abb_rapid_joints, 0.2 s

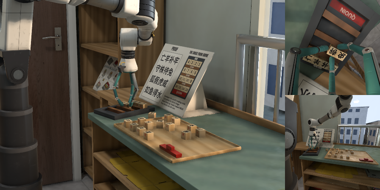R joints 79 3 -107 62 -92 67 143, 532 128 814, 0 4 -100, -14 99 4, 30, tips 0 -19 199, 21 10 200, -20 9 200. Torso joints 432. Base. Camera -399 -1488 1267, 52 83 -22, 85 -53 0
MoveAbsJ [78.5,2.9,-106.6,61.8,-91.8,67.3,142.6], vmax, fine, tool0;
g_MoveTo 29.7;
Set_thumb [0.0,-19.4,198.8];
Set_index [20.6,9.7,199.8];
Set_middle [-19.5,9.3,199.9];
Set_torso [431.7];
Set_base [0.0,0.0,0.0];

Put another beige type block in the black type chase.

g_MoveTo 34.8;
Set_thumb [0.0,-23.6,199.8];
Set_index [21.3,11.2,199.8];
Set_middle [-21.3,11.7,199.8];
Set_base [0.0,0.1,0.0];
